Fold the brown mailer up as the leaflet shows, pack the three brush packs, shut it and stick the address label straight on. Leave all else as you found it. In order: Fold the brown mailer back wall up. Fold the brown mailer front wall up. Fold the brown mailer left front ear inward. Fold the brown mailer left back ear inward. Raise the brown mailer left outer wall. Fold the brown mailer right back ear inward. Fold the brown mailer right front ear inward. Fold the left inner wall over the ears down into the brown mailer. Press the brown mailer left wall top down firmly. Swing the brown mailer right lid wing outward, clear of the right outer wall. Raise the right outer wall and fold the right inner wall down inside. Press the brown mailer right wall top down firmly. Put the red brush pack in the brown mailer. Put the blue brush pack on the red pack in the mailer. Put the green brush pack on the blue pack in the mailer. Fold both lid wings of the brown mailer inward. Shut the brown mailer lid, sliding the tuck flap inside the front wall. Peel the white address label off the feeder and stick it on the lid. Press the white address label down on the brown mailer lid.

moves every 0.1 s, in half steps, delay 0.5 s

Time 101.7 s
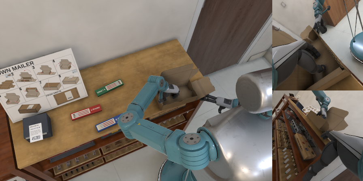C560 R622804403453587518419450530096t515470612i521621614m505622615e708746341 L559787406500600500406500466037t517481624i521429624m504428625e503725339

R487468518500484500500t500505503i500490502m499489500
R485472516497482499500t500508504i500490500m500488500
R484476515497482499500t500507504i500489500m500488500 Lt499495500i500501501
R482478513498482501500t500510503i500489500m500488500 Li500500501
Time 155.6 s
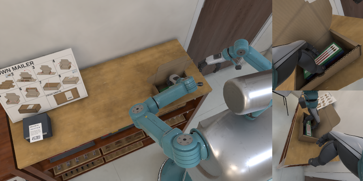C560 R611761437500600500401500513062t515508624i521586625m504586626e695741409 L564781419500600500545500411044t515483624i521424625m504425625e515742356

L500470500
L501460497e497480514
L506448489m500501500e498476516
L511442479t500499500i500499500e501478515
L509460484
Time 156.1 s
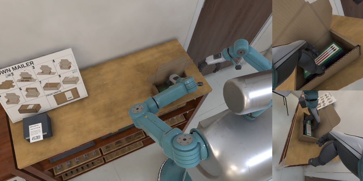C560 R611761437500600500401500513062t515508624i521586625m504586626e695741409 L564780419500600500545500411045t515484624i521425625m504423625e514741357

hold
hold
hold
R490492508504476509500 L469500480508526503500
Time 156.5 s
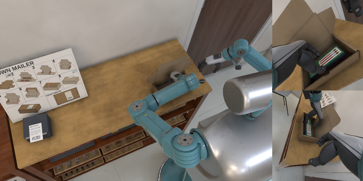C560 R611761437500600500401500513062t515508624i521586625m504586626e695741409 L565770418500600500545500411045t515484624i521425625m504423625e514737359

R479484517510452520500 L437502460515552505500
R472480521512444525500 L422502446519564505500
R474482523512444525500 L424502448519564505500
R477482524513442523500 L428500451519564505500
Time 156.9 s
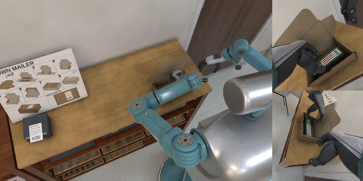C560 R611761437500600500401500513062t515508624i521586625m504586626e695741409 L566767416500600500545500411045t515483624i521424625m504424625e514736360

R474482523513442523500 L429500454517564506500e422436358
R474482523512442525500 L432496462517566506500e443426374
R476484522512444525500 L440492472519564505500e465430398
R480486520512452519500 L453490484517552504500e479438433
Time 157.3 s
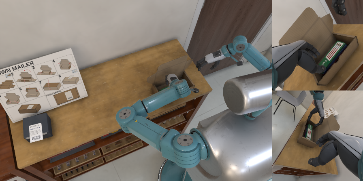C560 R606758440485599504403486480062t515508624i521586625m504586626e690741412 L553767408498599511510512401045t515483624i521424625m504424625e492732337

R483490517510462515500 L464490495513542501500
R484492515508468514500 L470490501511536502500
R484490515507468512500 L472488504510536505500
R484490515507468512500 L475486507510536505500
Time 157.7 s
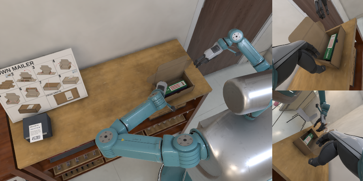C560 R600754445465594501425473440062t515508624i521586625m504586626e678740417 L539767400502597525462523410045t515483624i521424625m504424625e479718310

R484490515507468512500 L479486512511536502500
R486492514507470512500 L482484513511538502500e504524511
R492494507505480507500 L481476522515548505500
R497498503 L479470534517560506500
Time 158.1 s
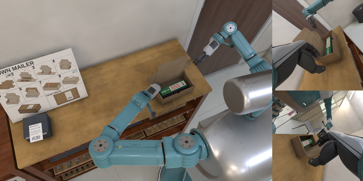C560 R596751448454589495449469420062t515508624i521586625m504586626e668735421 L532764399508594533437530429045t515483624i521424625m504424625e478710305

R501502502502500499500 L480464544519564505500
L482462548520564507500
R500500500 L482464548520564507500
L484466542518560508500
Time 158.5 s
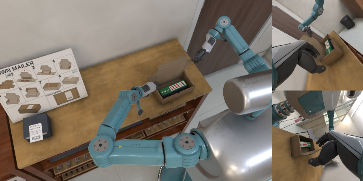C560 R593749451448585488469469410062t515508624i521586625m504586626e660730424 L528761401514592537421533448045t515483624i521424625m504424625e478712306

L491478527510538505500
hold
L498500501501500502500
hold
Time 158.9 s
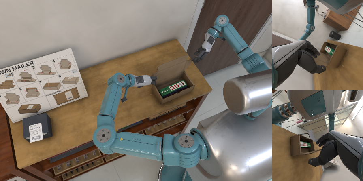C560 R593749451448585488472470409062t515508624i521586625m504586626e659729424 L523753411530587540406533499045t515483624i521424625m504424625e482717328

R497502499t500503501i500497500m500497500 L503502503t500499500
R484508491t500505501i500492500m500495500 L516508509501502502500e502496512
R469512482t500505500i500495500m500495500 L530514516500504500500
R466514479i500495500m500495500e490510495 L535514519
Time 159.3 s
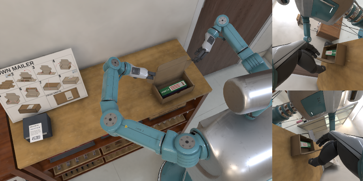C560 R593749451448585488472470409062t515508624i521586625m504586626e659729424 L522749415537585538408531523045t515483624i521424625m504424625e486716336

R467512481t500503500i500496500m500495500e490506495 L535512514
R469506480t500504500e490508495 L534508511
R471506481498502501500t501500500i500499500m500499500 L531506509
R482504486497514499500t501508499i500495499m500497499 L524504506498486501500
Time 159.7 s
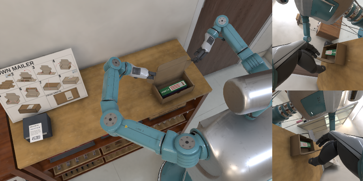C560 R590750450448585488472470409055t515511625i521581626m504582626e657730424 L524750416537585538407530524044t515483625i521424625m504424625e486716339

R492500490499528498500t500501500i500499500m500499500 L513500501496470501500
R499498492499534498500t500505499i500496499m500497499 L507498497494464502500
R500500494499536498500t499499500i500502500m500501500 L507498495494462500500
R500500494497536497500 L509500495495462498500
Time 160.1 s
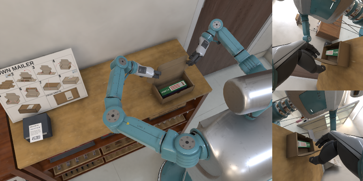C560 R584752446448585488472470409047t515515625i521577626m504577626e656731423 L531752419538585538408530524044t515483625i521424625m504424625e488718341

R501500491497534497500m500501500 L509500495493464498500e482482464
R500500489496534495500 L510500494493464498500
R501500491494536496500t501499500 L511500496491464499500t502499500
R500498489494534496500 L513500495490464497500m500501500
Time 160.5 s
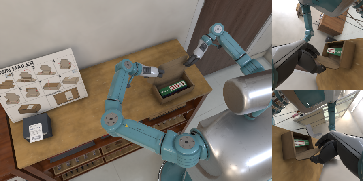C560 R582752444448586498454470416040t515519624i521573625m504575625e663739420 L534752420528587541404529503044t515483625i521424625m504424625e485717334

R498500488494534496500 L514500497490466495500t503498500
R495500487492534495500 L515500499492468495500t504498500
R494500485490532495500 L517500500492470495500
R492498486490530497500 L518498502492474495500t505497500m500499501
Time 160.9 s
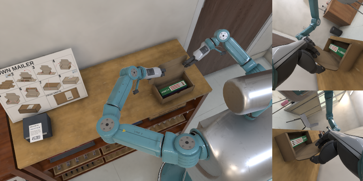C560 R582752442452588509433470432043t514518624i521576625m504576625e671743416 L536752419517588543408530476045t513483624i521424625m504424625e481714328

R491498486492528497500t502502501m499501501 L519498504494480496500m500498501e502482512
R486500486492526497500 L519500504494484496500m499497501e502484512
R484500487493522498500t503504501 L517500504495488498500t504497499m499496500
R485500489493516498500t503505500 L517500504497492497500
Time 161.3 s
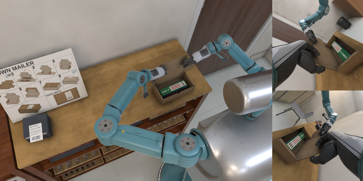C560 R581752440459590516417470453044t514516624i521576625m505575625e675746414 L538752418509591541417530453044t513483624i521424625m505426625e480709326

R486500490496510500500t504505499 L513500506499494498500
R486500490497506499500m500502500 L508500505t503497500
R486500492497504499500t503505499
R492500495
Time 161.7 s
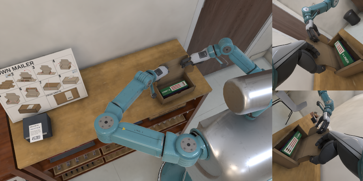C560 R579752437465592518408470473045t514515625i521576625m504575625e675747412 L542752419507592538425530440044t515483625i521424625m504426625e481706329

Rm500499500 Lt502497500m500499501
Rm500499500 Lt501497500
hold
Rt500503500 L500500500
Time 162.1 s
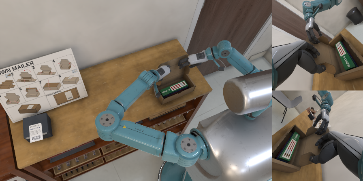C560 R577752435467593518407470480044t516517625i521576625m504576626e674748412 L544752420506593537428530438044t516483624i521424625m504423625e481706330

Lt500497500m499500500
R501500502501498502500t500500499i500503501m500503500 L497500499500502500500t500501500i500497500m500497500
R516500509506484504500t500493500i500509501m500509500 L484500491503518503500t500507500i500491500m500490499
R532498518512468504500t500486500i500513500m500514500 L469498486509532507500t500515500i500486500m500486499e493512475
R545492523514460503500t499478500i500516500m500516500 L454492481511540506500t500522499i500483500m500484499e492526467
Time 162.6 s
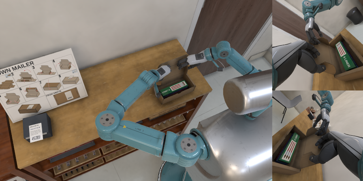C560 R576752435467593518406470481043t516518624i521576625m504576625e673748412 L544752420506593537428530438044t517482624i521424625m504423626e481706330

R556480528512458504500t499481499i500513499m500513499 L442482473511542506500m500489500e492526462
R558472529505464507500t499490500m500508500 L439470474511536500500t499509500i500493500e493516466
R550468530495476508500t500499500 L443468481505526490500t499501500
R534474532480490510500i500501500m500501500 L455472494494512479500
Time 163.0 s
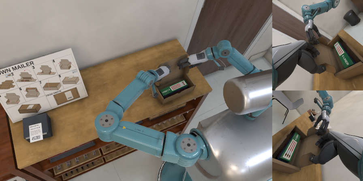C560 R579752436463591518410470469057t516512624i521584626m504584626e676747413 L541752418508592539420530448059t516489624i521416625m504414625e480707327

R514480531463504510500t500502500 L467480508485496465500
R501484530450516510500 L477486517477484455500
R494486528446520510500 L481488522473478452500
R492488529446522510500 L483486524473478452500
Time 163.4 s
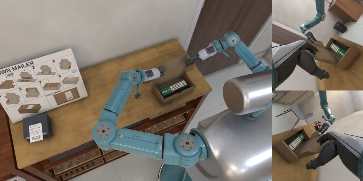C560 R590746442455588510423467446087t515495624i521596625m504597625e680742415 L529746413520589542410533472087t515505624i521403625m504404625e479711320

R492488529446522510500 L483488524473478451500e512534510
R495492521455518506500 L486492518478482459500e513538506
R498496511477510502500 L493498509490490480500e507524502
hold
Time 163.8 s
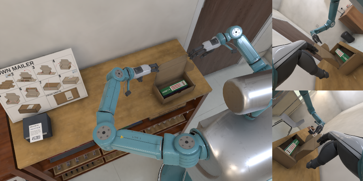C560 R591742448447584486423446467085t515497624i521597625m504597625e677742416 L524742416543584532426553459085t515503624i521403625m504404625e480715322

L500500500500500500500
R500500500501500502500
hold
R499502498500500500500
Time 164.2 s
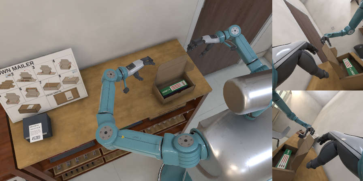C560 R590740452441574468423436495085t515497624i521597625m504597625e674743416 L522740419561574527449563442085t515503624i521403625m504404625e482721324

R499500498
R500500500
R490504497 L510504505
R465516488500498500500 L534514515500498500500e510522509
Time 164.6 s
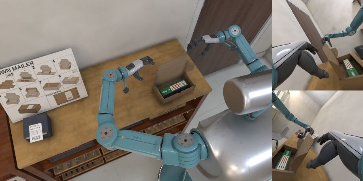C560 R590740452440574468424436495085t515497624i521597625m504597625e674743416 L522740419562574527449564442085t515503624i521403625m504404625e482721324

R447526479499498498500 L551524521498496501500
R446526478499498498500 L554524524
R457520478e483508496 L550520519500496500500
R472512478496502501500 L541516512499494498500
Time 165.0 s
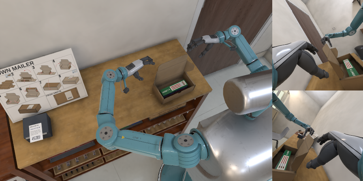C560 R589740451440574468423436495085t515497624i521597625m504597625e674743416 L523740419561574527449564442085t515503624i521403625m504404625e482722324

R487506482494506500500 L531508503499494496500
R494502483494508500500 L520502497499494496500
R497502486496508501500 L514500492498492494500
R498500488496506501500 L512500493498492494500
